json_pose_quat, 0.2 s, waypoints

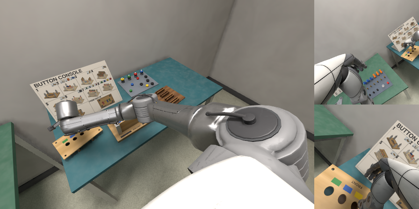R 738 65 879, 0 0 -100, 98 20 0, 64, tips 12 11 134, 25 92 135, 6 92 135, -11 92 131. L 367 531 1380, 0 0 -100, -100 0 0, 104, tips 9 10 133, 25 -112 135, 7 -113 135, -11 -113 131. Base. Head -38 47. Camera 117 -46 1512, 53 -42 -73, -62 -79 0
{"right": {"position": [0.738, 0.065, 0.879], "rotation": [0.001, 0.633, 0.774, 0.000], "gripper": 0.064, "thumb": [0.012, 0.011, 0.134], "index": [0.025, 0.092, 0.135], "middle": [0.006, 0.092, 0.135], "ring": [-0.011, 0.092, 0.131]}, "left": {"position": [0.367, 0.531, 1.380], "rotation": [0.001, 0.706, -0.708, 0.001], "gripper": 0.104, "thumb": [0.009, 0.010, 0.133], "index": [0.025, -0.112, 0.135], "middle": [0.007, -0.113, 0.135], "ring": [-0.011, -0.113, 0.131]}, "base": [0.000, 0.000, 0.000], "head": [-0.665, 0.821]}

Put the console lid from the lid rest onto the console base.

{"right": {"position": [0.738, 0.064, 0.871], "rotation": [0.001, 0.629, 0.777, -0.001], "thumb": [0.012, 0.012, 0.134], "index": [0.025, 0.091, 0.135], "middle": [0.006, 0.091, 0.135]}, "head": [-0.662, 0.821]}
